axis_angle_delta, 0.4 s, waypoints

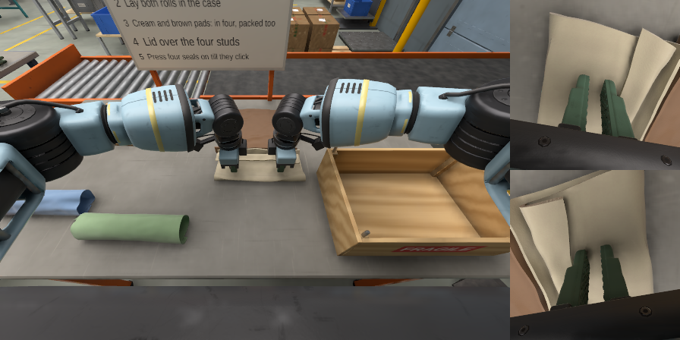R 559 -81 20, 9 -1 -100, -100 0 -9, 14. L 558 68 20, 11 0 -99, 99 1 11, 14. Base. Head 0 53. Camera 196 0 478, 60 0 -80, 0 -100 0

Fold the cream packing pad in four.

right position: 0.0 0.0 -0.5
left position: 0.0 0.1 -0.5; rotation: 0.33 0.31 0.89 0.5
base: 0.0 0.0 0.0
head: -0.4 0.0
